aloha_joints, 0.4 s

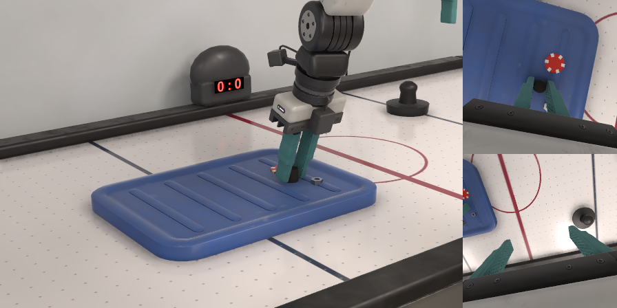R joints -5 34 -5 87 -8 60 5, 653 -165 279, 0 0 -100, 0 -100 0, 110. L joints -6 59 -8 86 -12 15 13, 759 130 38, 34 0 -94, 0 -100 0, 25. Camera -170 882 454, 79 -54 -31, -57 -82 -2
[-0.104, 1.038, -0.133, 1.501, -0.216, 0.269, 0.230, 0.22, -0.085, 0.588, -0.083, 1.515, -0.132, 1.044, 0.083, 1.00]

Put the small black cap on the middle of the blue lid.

[-0.007, 0.988, -0.085, 1.483, -0.228, 0.324, 0.152, 0.18, -0.085, 0.589, -0.083, 1.514, -0.132, 1.044, 0.083, 1.00]
